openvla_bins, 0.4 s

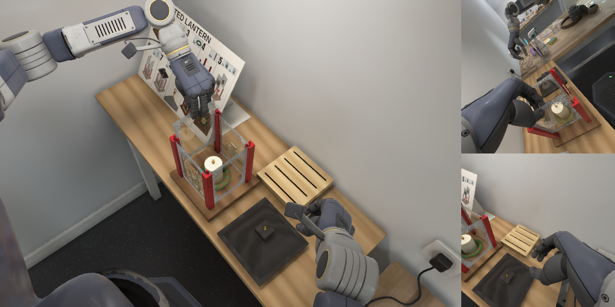R 156 140 708, -33 27 91, 65 -63 42, 16, tips 15 31 125, 24 62 125, 7 63 126, -10 41 66, -22 40 59. L -88 -102 838, 4 64 77, -62 -59 52, 0, tips 14 -41 124, 23 -53 124, 7 -53 124, -10 -43 56, -22 -42 51. Base. Camera 900, 1 -55 -83

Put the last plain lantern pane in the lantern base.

128 128 128 128 128 128 44 128 128 128 128 128 128 128 128 128 128 128 128 128 128 128 128 148 159 128 128 128 0 128 128 128 128 129 127 128 127 129 128 128 128 128 128 128 128 128 128
